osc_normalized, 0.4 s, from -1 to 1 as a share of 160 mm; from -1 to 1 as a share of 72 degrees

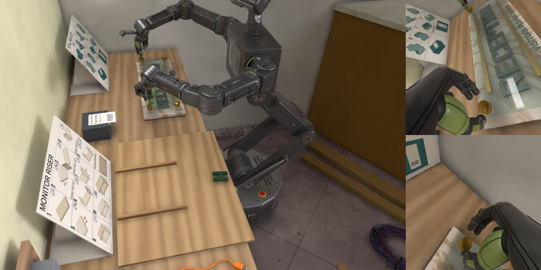R 521 -409 89, -1 1 -100, 10 -99 -1, 35, tips 15 22 124, 24 71 125, 6 72 126, -10 40 66, -21 39 59. L 514 62 90, 0 -1 -100, -25 97 -1, 35, tips 15 -22 124, 23 -72 125, 6 -72 125, -10 -40 66, -21 -39 59. Base. Camera 559 1370 984, -17 -74 -65, -98 21 1

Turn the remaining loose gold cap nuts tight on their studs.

[0.000, 0.002, 0.019, 0.000, 0.000, 0.000, 0.27, 0.000, 0.000, 0.000, 0.000, 0.000, 0.000, 0.000, 0.000, 0.000, 0.000, 0.000, 0.000, 0.000, 0.000, 0.000, 0.002, 0.004, 0.018, 0.000, 0.000, 0.000, 0.26, 0.000, 0.000, 0.000, 0.000, 0.000, 0.000, 0.000, 0.000, 0.000, 0.000, 0.000, 0.000, 0.000, 0.000, 0.000, 0.000, 0.000, 0.000]
